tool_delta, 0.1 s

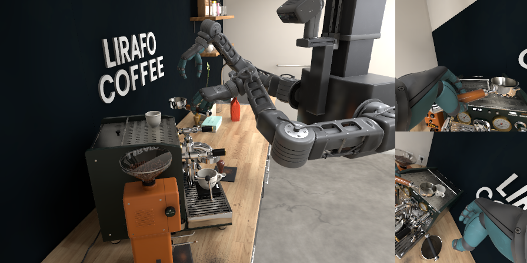R -37 251 1304, 0 100 0, -95 0 -32, 49, tips 15 15 124, 21 79 125, 4 79 125, -12 80 122. L -18 325 1011, -60 78 19, 71 40 58, 13, tips 14 -27 124, 23 -58 125, 6 -54 125, -10 -43 56. Base. Camera 800, -1 38 93, 100 4 0

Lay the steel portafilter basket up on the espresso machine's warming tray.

R501500500500500500501t500500500i500500500m500500500r500500500 L488467502510496485487t506477493i499509497m500506496r500501501 B500500500
